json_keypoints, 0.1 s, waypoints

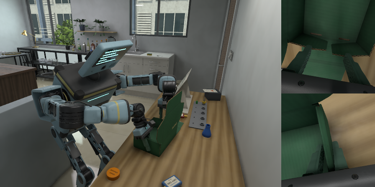R 591 -31 32, 42 3 -91, 9 -100 0, 19. L 558 204 88, 1 -1 -100, -100 -3 -1, 66. Base. Camera 992 -672 614, -55 76 -35, 80 59 2
{"right": {"points": [540.3, -35.2, 140.3, 589.2, -11.7, 31.5, 592.6, -50.4, 31.6]}, "left": {"points": [556.7, 204.3, 207.6, 515.2, 202.1, 87.0, 601.6, 205.0, 88.2]}, "base": [0.0, 0.0, 0.000]}

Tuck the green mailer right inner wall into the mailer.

{"right": {"points": [544.0, -38.1, 127.9, 590.6, -20.1, 17.9, 593.2, -49.2, 18.1]}, "left": {"points": [557.5, 204.0, 198.7, 514.1, 201.8, 78.7, 600.9, 204.9, 78.7]}, "base": [-0.1, 0.1, 0.001]}
